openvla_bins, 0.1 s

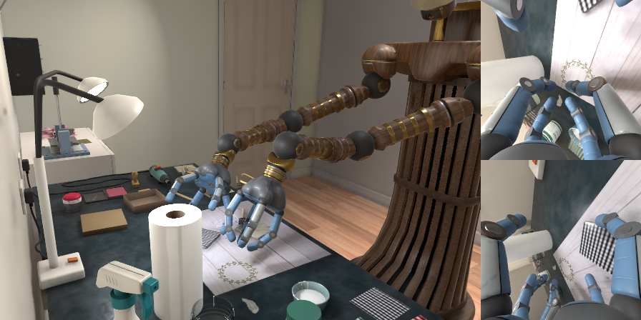R -129 163 1090, -31 76 -57, 79 54 28, 175, tips 0 -97 179, 97 0 179, 0 97 179, -97 0 179. L 6 211 949, -44 89 -14, -5 13 99, 33, tips 0 27 179, 26 0 179, 0 -26 179, -27 0 179. Camera 568, 2 -96 -28

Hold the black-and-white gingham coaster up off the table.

128 134 129 129 129 129 229 128 128 128 128 128 128 128 128 128 128 128 128 128 128 128 128 128 128 43 128 128 128 128 128 128 128 128 128 128 128 128
